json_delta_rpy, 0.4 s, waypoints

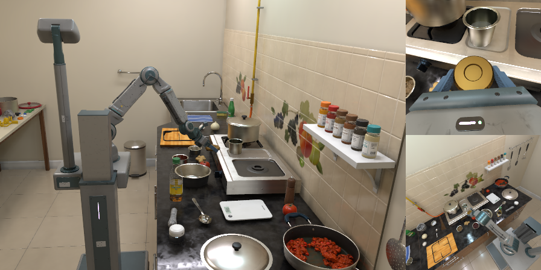R 194 -611 136, 24 -73 -64, -95 -30 -1, 86. Base. Camera -1747 -296 861, 94 -12 -31, -12 -99 3

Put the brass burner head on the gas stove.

{"arm": {"position": {"x": -134.5, "y": -79.4, "z": 14.0}, "rotation": {"roll": -0.1, "pitch": 0.1, "yaw": -17.7}, "grip": 0.69}, "base": {"forward": -0.1, "left": 0.0, "turn_left": 0.0}}
